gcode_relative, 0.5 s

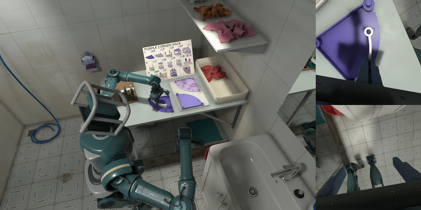R 381 -202 181, 0 0 -100, -18 -98 0, 110. L 435 330 55, 0 -1 -100, -83 -55 1, 3. Base. Camera 118 -654 1165, 21 64 -74, 93 -37 -6

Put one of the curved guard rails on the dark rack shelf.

T2 G91 G1 X-0.4 Y-3.0 Z-3.6 A0.4 B0.0 C-0.6 S0.0
